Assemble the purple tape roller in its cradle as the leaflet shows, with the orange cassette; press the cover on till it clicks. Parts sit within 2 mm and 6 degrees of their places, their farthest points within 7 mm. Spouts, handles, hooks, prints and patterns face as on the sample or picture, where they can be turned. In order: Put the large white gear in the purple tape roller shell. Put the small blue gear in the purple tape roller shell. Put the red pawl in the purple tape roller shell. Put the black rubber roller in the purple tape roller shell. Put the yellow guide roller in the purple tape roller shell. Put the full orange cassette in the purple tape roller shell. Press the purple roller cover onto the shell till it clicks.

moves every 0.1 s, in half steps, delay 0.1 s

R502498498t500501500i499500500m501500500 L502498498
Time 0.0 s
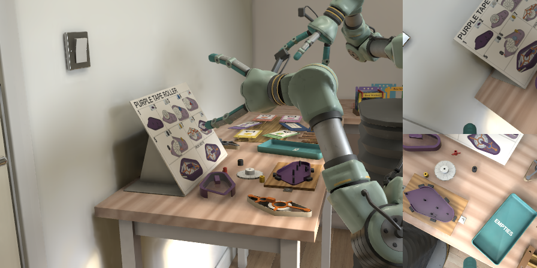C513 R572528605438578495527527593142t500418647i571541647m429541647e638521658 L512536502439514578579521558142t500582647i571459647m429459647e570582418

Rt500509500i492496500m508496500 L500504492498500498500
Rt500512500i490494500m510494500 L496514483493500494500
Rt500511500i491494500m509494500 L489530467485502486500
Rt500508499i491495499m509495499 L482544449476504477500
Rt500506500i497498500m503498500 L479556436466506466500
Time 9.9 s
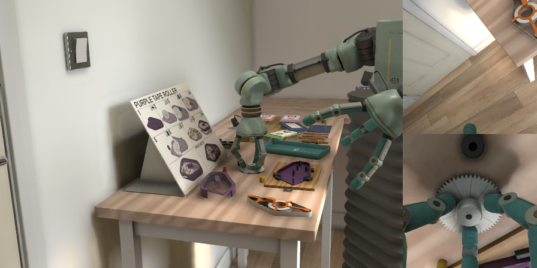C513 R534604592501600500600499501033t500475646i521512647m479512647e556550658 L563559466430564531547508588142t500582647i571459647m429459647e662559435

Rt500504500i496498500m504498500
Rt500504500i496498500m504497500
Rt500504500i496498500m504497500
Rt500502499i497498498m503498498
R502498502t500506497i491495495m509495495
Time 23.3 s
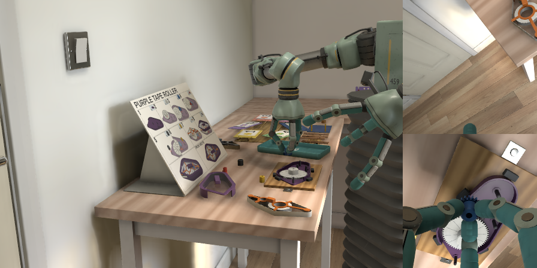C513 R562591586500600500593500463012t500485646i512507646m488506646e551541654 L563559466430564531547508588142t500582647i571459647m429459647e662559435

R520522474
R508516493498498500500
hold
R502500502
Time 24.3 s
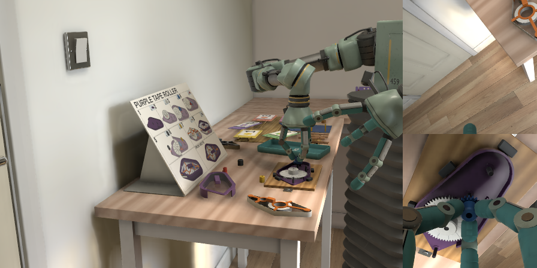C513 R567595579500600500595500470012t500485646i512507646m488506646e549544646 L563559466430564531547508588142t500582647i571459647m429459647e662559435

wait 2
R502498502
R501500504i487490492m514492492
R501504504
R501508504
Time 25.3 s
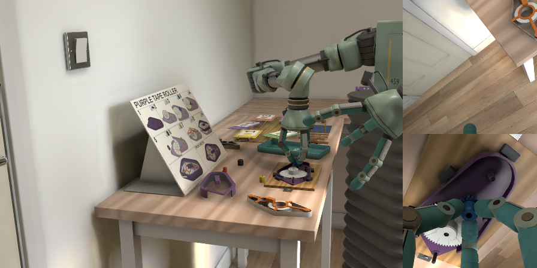C513 R566597579500600500595500470012t500484646i512507646m489506646e550545647 L563559466430564531547508588142t500582647i571459647m429459647e662559435

R502512502
R502512502
R502510502
R502506502
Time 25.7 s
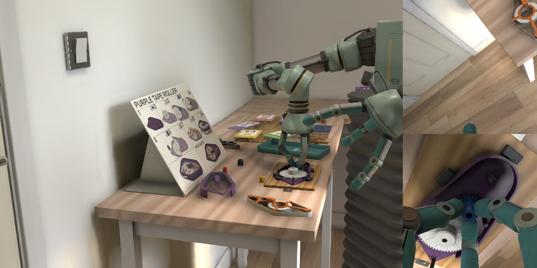C513 R566600579500600500595500470012t500484646i512507646m489506646e550547648 L563559466430564531547508588142t500582647i571459647m429459647e662559435

hold
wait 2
Rt500507497i493495496m507495496
R502496502t500501500i499500500m501500500
R502488502t500498500i501501500m499501500
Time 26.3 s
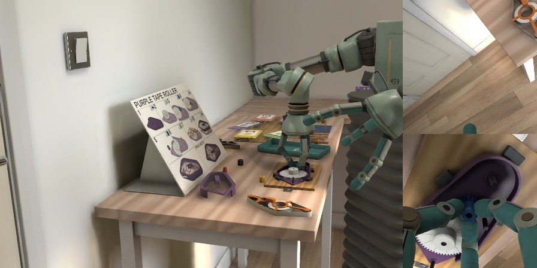C513 R566601579500600500595500470013t500484646i512507646m488506646e551548648 L563559466430564531547508588142t500582647i571459647m429459647e662559435

R500478502502498500500t500497500i502501500m498501500
R487460503500490500500t500496499i503501499m497502499
R472446504500480500500t500494500i506503500m493504500
R447452509500462500500i506503500
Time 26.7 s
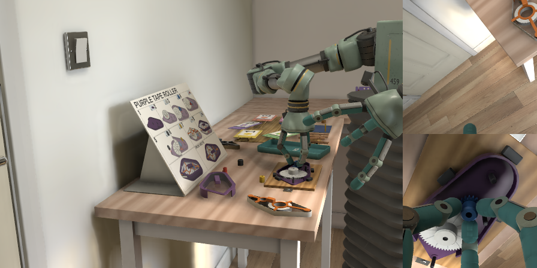C513 R566598580500600500596500471018t500481646i514508646m486508646e550545647 L563559466430564531547508588142t500582647i571459647m429459647e662559435

R426466513500446500500i505503501
R415484514500434500500
R415492514500430500500m499501500
R419496513500430500500
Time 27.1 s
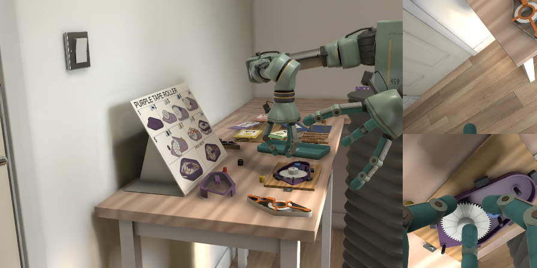C513 R554592581500600500600500499030t500476646i520511646m480511646e549536651 L563559466430564531547508588142t500582647i571459647m429459647e662559435

R424496512500430500500
R426498513500428500500
R428498513498428500500
R426498513498428502500
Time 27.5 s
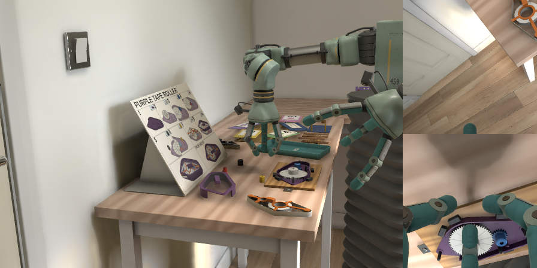C513 R540591583500600501591499541031t500476646i520512647m480512646e549530652 L563559466430564531547508588142t500582647i571459647m429459647e662559435

R424498512498430502500
R421498514500430502500
R419502513500430500500
R419516513500432502500
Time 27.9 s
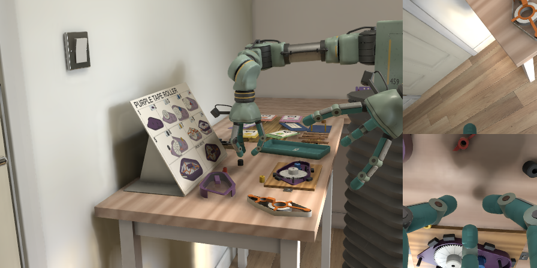C513 R527591585500600500567500575031t500476646i520512647m480512646e548526652 L563559466430564531547508588142t500582647i571459647m429459647e662559435

R428532513500438502500
R451540510500456502500
R476538505500476500500
R493524503
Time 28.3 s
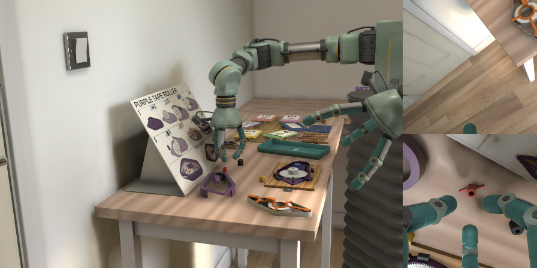C513 R514596587500600500535500594031t500476646i520512647m480512646e547526648 L563559466430564531547508588142t500582647i571459647m429459647e662559435

hold
hold
R502498500500500502500
hold
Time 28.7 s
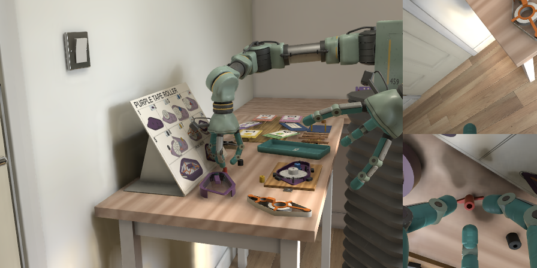C513 R513599587501600500532500595031t500476646i520512647m480512646e547527647 L563559466430564531547508588142t500582647i571459647m429459647e662559435

hold
R502510502t500504500i496498500m503498500
R502522502m504498500
R502526502t500504500i496498500m504498500
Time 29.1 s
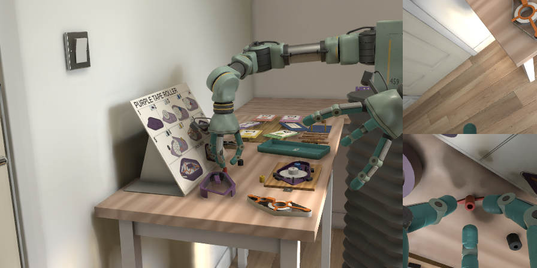C513 R513600587500600500532500595030t500477646i520511647m480512646e547528648 L563559466430564531547508588142t500582647i571459647m429459647e662559435

R504520501t500504500i496498500m504498500
R502510500t500504500i496498500m504497500
Rt500504500i496498500m504497500
Rt500504500i495497500m504497500
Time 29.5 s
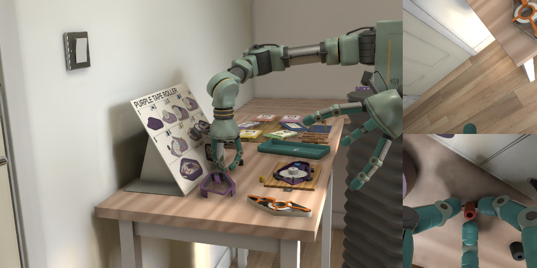C513 R513604587500600500532500595019t500482646i515509647m485509647e547530647 L563559466430564531547508588142t500582647i571459647m429459647e662559435

Rt500504500i496497500m504498500
Rt500504500i495497500m505498500
Rt500504500i495497500m505498500
Rt500502499i497498498m503498498
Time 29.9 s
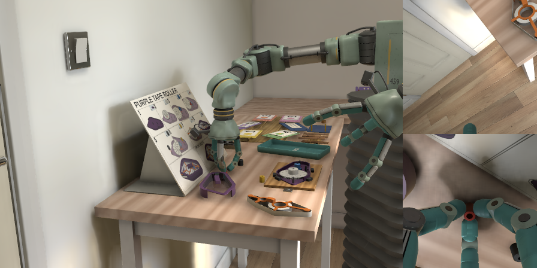C513 R513604587500600500532500595010t500487647i511506647m488507647e547530647 L563559466430564531547508588142t500582647i571459647m429459647e662559435

Rt500506496i491495494m508495494
Rt500510494i486492490m514492490
R502496502t500511494i485492490m515492491
R502486502i486492491m514492492
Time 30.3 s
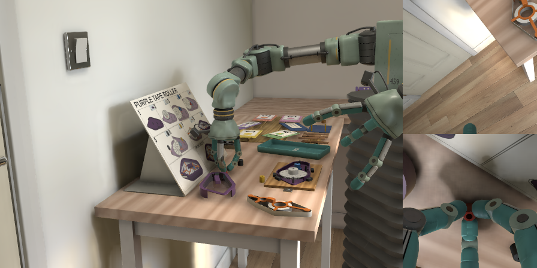C513 R513604587500600500532500595007t500488646i510505646m490506646e547530647 L563559466430564531547508588142t500582647i571459647m429459647e662559435

R504474501
R508452500500506500500
R517436497500512500500
R546436494500522500500
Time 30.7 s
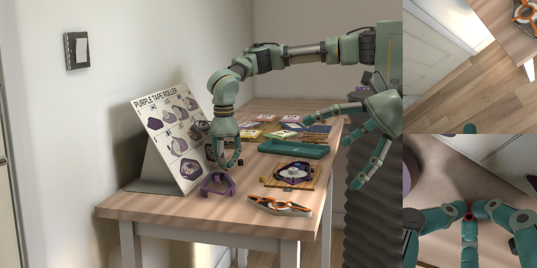C513 R513601587500600500532500595007t500488646i509505646m490505646e547528648 L563559466430564531547508588142t500582647i571459647m429459647e662559435

R578450488500530500500
R606470484500536500500
R617484480500540500500
R621494481500544500500
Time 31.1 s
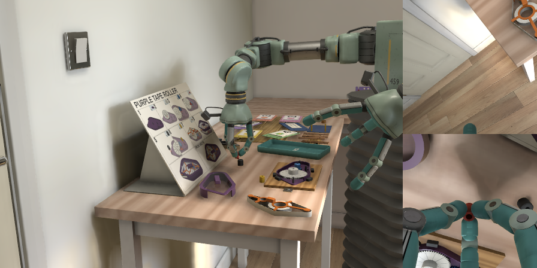C513 R524592584499600500547500588007t500488646i509505646m490505646e548524651 L563559466430564531547508588142t500582647i571459647m429459647e662559435

R621498479500546500500
R621500479498546498500
R621498479498544498500
R621498481500540498500
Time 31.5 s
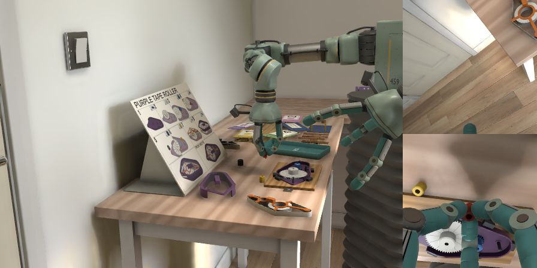C513 R545591581499600500568501573007t500488646i509505646m490505646e548528651 L563559466430564531547508588142t500582647i571459647m429459647e662559435

R617500480500536500500
R602506483500530500500
R581514487500522500500
R553520493500514498500
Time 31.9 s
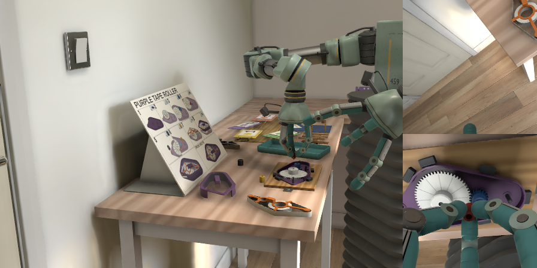C513 R565592577499600500583501556007t500488646i509505646m490505646e546533645 L563559466430564531547508588142t500582647i571459647m429459647e662559435

R527522498
R510514500
R504506501
hold
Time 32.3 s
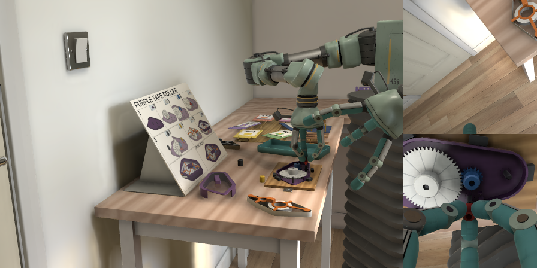C513 R572595576500600500586500551007t500488646i509505646m490505646e546537641 L563559466430564531547508588142t500582647i571459647m429459647e662559435

hold
hold
R501500504
R501502504498502500500
R501506504
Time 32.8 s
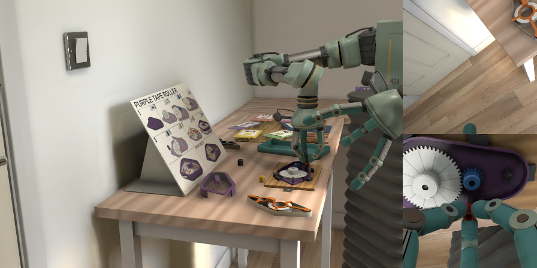C513 R572596576500600500586500551007t500488646i509505646m490505646e546537641 L563559466430564531547508588142t500582647i571459647m429459647e662559435

R502508502i487492492m513491492
R502510502500502500500
R502510502
R502512502
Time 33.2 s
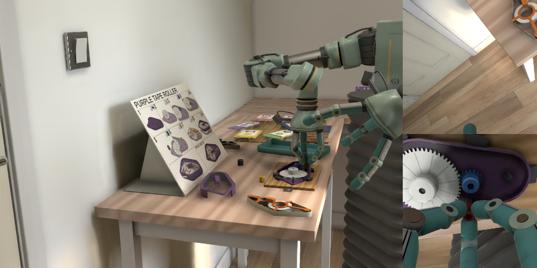C513 R572598576500600500587500550007t500488646i509505646m490505646e547539642 L563559466430564531547508588142t500582647i571459647m429459647e662559435

R502512502
R502512502
R502510502
R502508502
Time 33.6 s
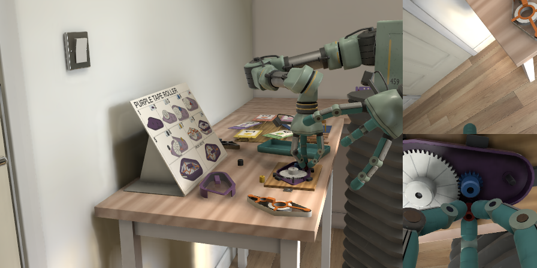C513 R572600576500600500587500549007t500488646i509505646m490505646e547540642 L563559466430564531547508588142t500582647i571459647m429459647e662559435

hold
hold
Rt500509496i490494495m510494495
R500498502t500503498i497498498m503498498
R500490502t500499500i501500500m499500500
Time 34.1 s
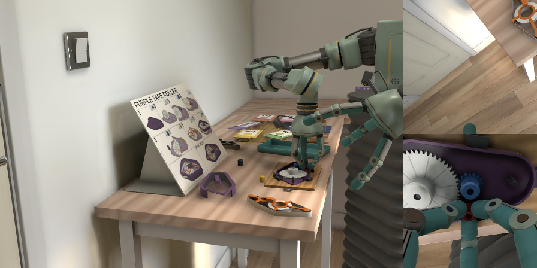C513 R572601576500600500587500549007t500488646i510505646m490505646e547541642 L563559466430564531547508588142t500582647i571459647m429459647e662559435

R499480504t500498500i501501500m498501500
R492460509500496502500t500497500i502502500m497501500
R480448516500492502500t500496500i503502500m497502500
R452452535500480500500t500488500i511507500m489507500
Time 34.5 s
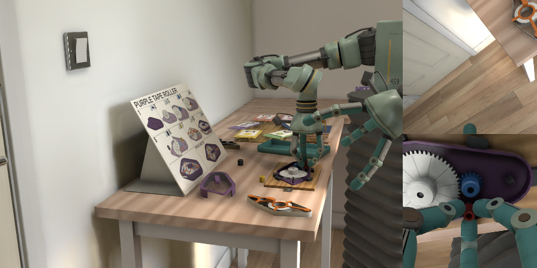C513 R571598576500600500587500550012t500485646i511506647m488506646e547539642 L563559466430564531547508588142t500582647i571459647m429459647e662559435

R425466553500468500500i511507500
R404482567500458500500
R396492574500452500500
R392496575500448500500
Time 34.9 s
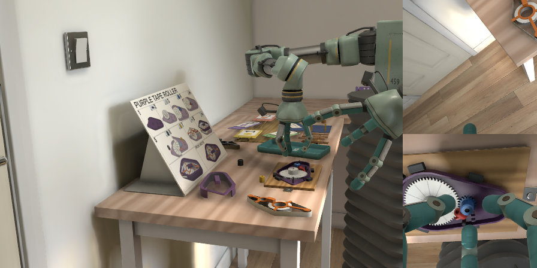C513 R560591584500600500577500563034t500474646i521512646m478512646e549530653 L563559466430564531547508588142t500582647i571459647m429459647e662559435

R392498573500446500500
R392498573500446502500
R395502571500450502500
R408518564500456502500
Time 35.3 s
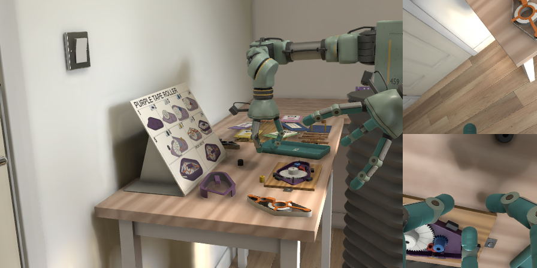C513 R541591596500600500554500584037t500473646i523514647m477513646e554525665 L563559466430564531547508588142t500582647i571459647m429459647e662559435

R427534552500466500500
R456542532500478500500
R480538516
R495522505
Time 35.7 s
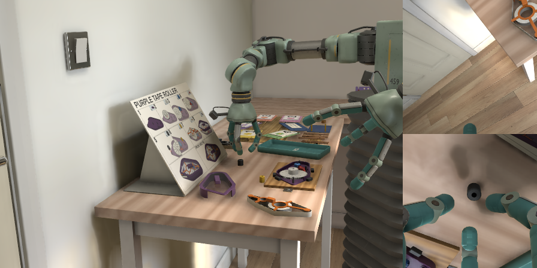C513 R527596606501600500535500594037t500473646i523514647m477513646e556525669 L563559466430564531547508588142t500582647i571459647m429459647e662559435

R502510500500498502500
hold
hold
hold
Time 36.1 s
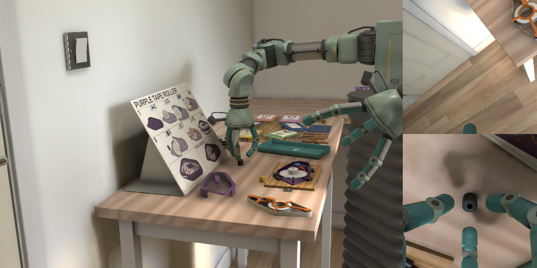C513 R526600606500600500533500595037t500473646i523514647m477513646e556526669 L563559466430564531547508588142t500582647i571459647m429459647e662559435

R502484500t500498500i502501500m498501500
R504472499500504500500
R516456491500518502500
R531450480497536503500
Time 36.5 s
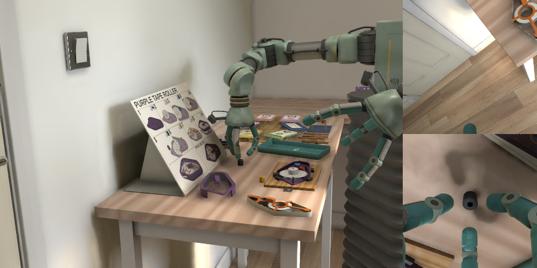C513 R526598606500600500533500594040t500472646i524514647m476514646e556525669 L563559466430564531547508588142t500582647i571459647m429459647e662559435

R548458469497554505500
R557474463494564507500
R559490462495568505500
R557496461493568505500
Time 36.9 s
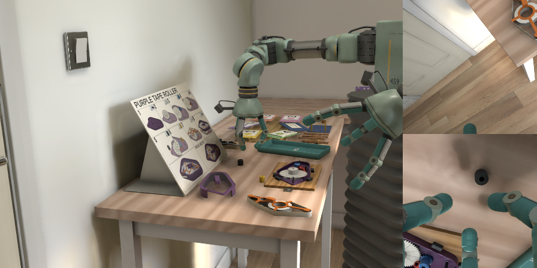C513 R533591601497600498557503582041t500471646i525515647m475514646e556524669 L563559466430564531547508588142t500582647i571459647m429459647e662559435

R557498463493570505500
R555498465491570504500
R555498465489570504500
R552498466489570504500
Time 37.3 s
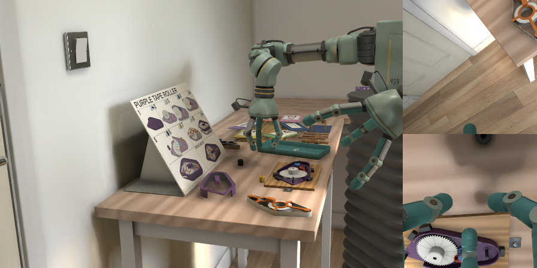C513 R542591595492600496585509552041t500471646i525515647m475514646e555528667 L563559466430564531547508588142t500582647i571459647m429459647e662559435

R555498465489568504500
R555498465489568504500
R557500463487570503500
R557500463485570501500
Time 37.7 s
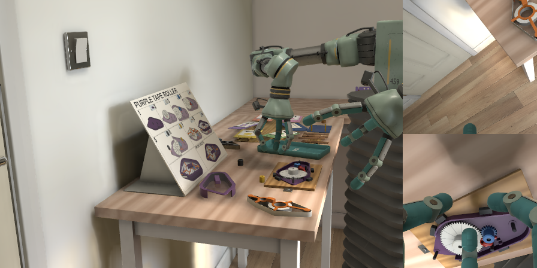C513 R551591588488599494598513512041t500471646i525515647m475514646e553534662 L563559466430564531547508588142t500582647i571459647m429459647e662559435

R562506460485568501500
R561514462485564501500
R549522472487550501500
R534524483492534500500
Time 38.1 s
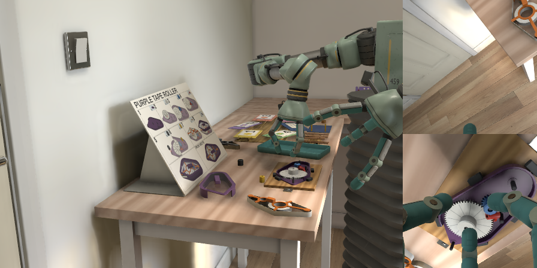C513 R562592581483598491595513471041t500471646i525515647m475514646e551541653 L563559466430564531547508588142t500582647i571459647m429459647e662559435

R520518494496518499500
R508508500498508500500
R503502503
hold
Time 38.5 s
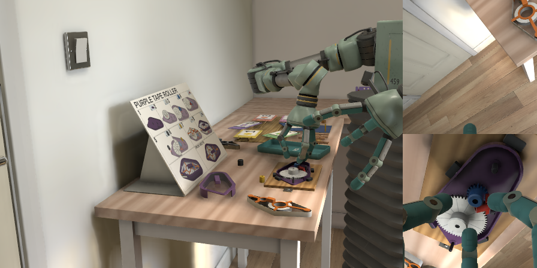C513 R566596579482598490589512456041t500471646i525515647m475514646e551546649 L563559466430564531547508588142t500582647i571459647m429459647e662559435

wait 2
R502502502
R502506502502500498500
R501510504
R502512502
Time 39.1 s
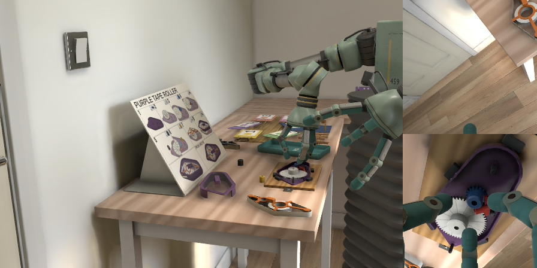C513 R566596579482598490589512456041t500471646i525515647m475514646e551546649 L563559466430564531547508588142t500582647i571459647m429459647e662559435

R502512502e502500500
R502512502e500494500
R500512502e498488500
R502512502e498490500
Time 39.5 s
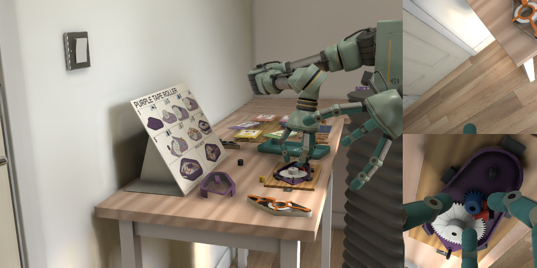C513 R566599579483598491589512456041t500471646i525515647m475514646e551546649 L563559466430564531547508588142t500582647i571459647m429459647e662559435

R502510502e500498500
R502508502
R502506502
hold
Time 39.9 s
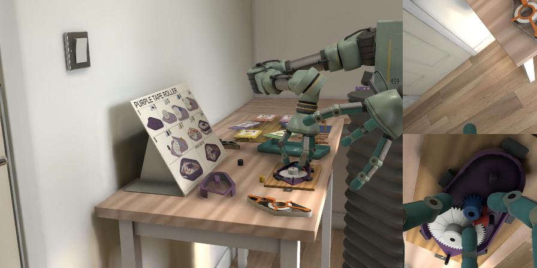C513 R566601579482598491589512456041t500471646i525515647m475514646e551546649 L563559466430564531547508588142t500582647i571459647m429459647e662559435

hold
hold
Ri498498501m503499501
hold
Ri497498501
